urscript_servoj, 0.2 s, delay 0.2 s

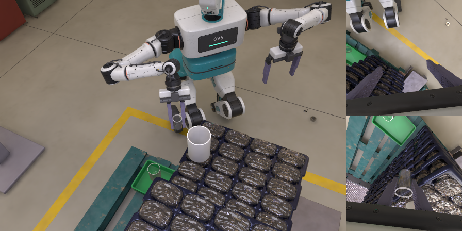R joints 83 71 -64 130 72 -96 67, 454 -316 608, 49 -11 -86, 22 98 0, 40. L joints 114 46 -87 108 -67 104 -115, 397 196 667, 0 0 -100, 0 100 0, 128. Torso joints 72. Camera 1215 -510 1641, -62 14 -78, 31 95 -7
servoj([1.4458, 1.2374, -1.1205, 2.2756, 1.2523, -1.6678, 1.1771]) # right
rq_move(175) # right
servoj([1.9978, 0.8068, -1.5247, 1.8846, -1.1705, 1.8080, -2.0085]) # left
rq_move(0) # left
set_torso([0.072])

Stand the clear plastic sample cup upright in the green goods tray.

servoj([1.2252, 1.3306, -1.2826, 2.3728, 0.9722, -1.4670, 1.3385]) # right
rq_move(194) # right
servoj([1.9935, 0.8087, -1.5275, 1.8905, -1.1757, 1.8027, -2.0068]) # left
set_torso([0.074])
